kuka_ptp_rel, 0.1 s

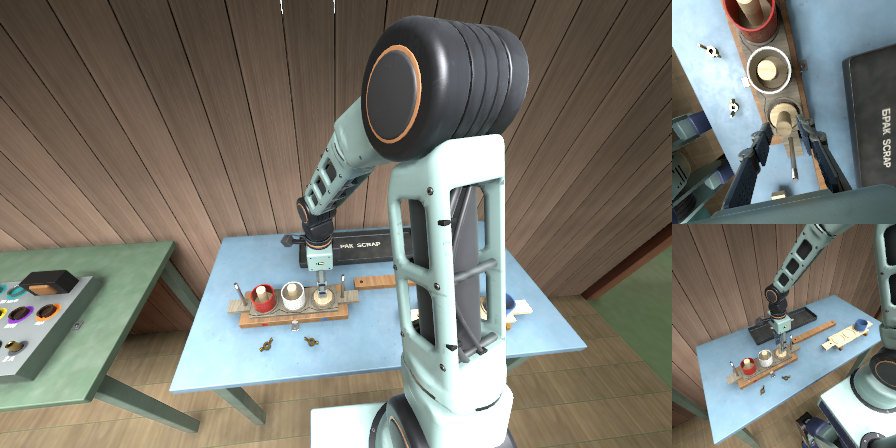R joints -9 24 13 122 -9 36 -63, 407 137 120, 0 0 -100, 100 2 0, 44. Torso joints 375. Base. Camera 3 128 718, 74 -6 -67, -8 -100 0

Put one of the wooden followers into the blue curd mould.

GRIP(18.1)
